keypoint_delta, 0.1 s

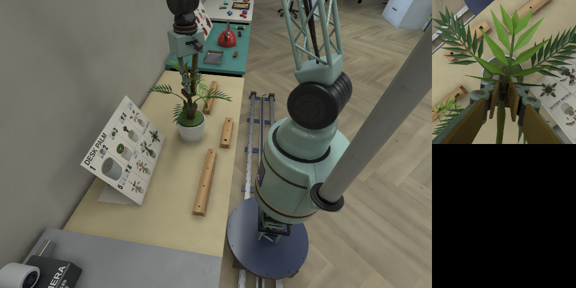R -104 541 869, 2 100 -1, -82 0 -58, 18. Base. Camera 1583, 1 72 69, 100 -2 0

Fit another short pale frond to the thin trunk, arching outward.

R500498500496501497504501503 B500500500
